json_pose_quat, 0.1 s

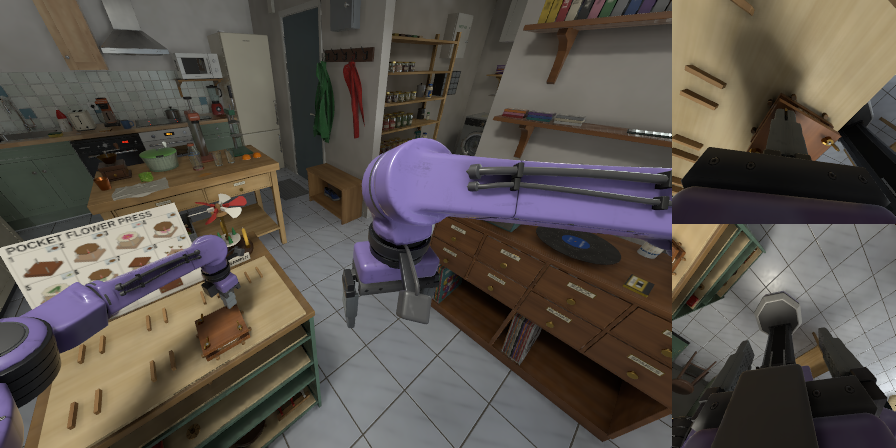R 339 -114 1227, 0 0 -100, 0 -100 0, 94. L 625 247 937, 0 0 -100, -65 -76 0, 2. Camera 137 -12 1536, 81 -11 -57, -14 -99 0
{"right": {"position": [0.339, -0.114, 1.227], "rotation": [0.000, -1.000, -0.001, -0.001], "gripper": 0.094}, "left": {"position": [0.625, 0.247, 0.937], "rotation": [0.000, -0.939, 0.344, -0.001], "gripper": 0.002}}

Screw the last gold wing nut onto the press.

{"right": {"position": [0.340, -0.114, 1.227], "rotation": [0.000, -1.000, 0.000, 0.000]}, "left": {"position": [0.625, 0.247, 0.936], "rotation": [0.001, -0.938, 0.346, 0.000], "gripper": 0.000}}
